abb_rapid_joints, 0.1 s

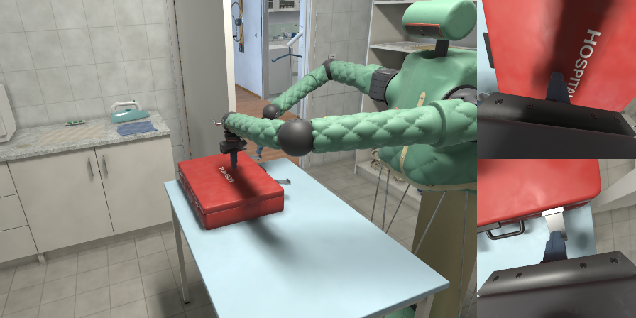R joints 96 94 -115 126 -112 56 28, 561 -545 116, 34 6 -94, 17 -99 0, 0. L joints 86 -10 -99 70 89 -80 0, 721 -375 137, 0 0 -100, 99 17 0, 0. Torso joints 725. Base. Camera 957 1034 808, -16 -90 -41, -98 20 -4
T_ROB_R: MoveAbsJ [95.6,94.5,-115.0,126.3,-112.4,56.4,28.1], vmax, fine, tool0;
T_ROB_R: g_MoveTo 0.0;
T_ROB_L: MoveAbsJ [86.4,-9.9,-99.4,70.2,89.4,-80.1,0.0], vmax, fine, tool0;
T_ROB_L: g_MoveTo 0.0;
Set_torso [725.5];
Set_base [0.0,0.0,0.0];

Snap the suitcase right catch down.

T_ROB_R: MoveAbsJ [94.8,93.9,-115.4,126.0,-113.3,55.5,28.8], vmax, fine, tool0;
T_ROB_L: MoveAbsJ [85.5,-10.7,-99.7,69.0,88.7,-79.5,-0.3], vmax, fine, tool0;
T_ROB_L: g_MoveTo 0.4;
Set_base [0.1,0.1,0.0];
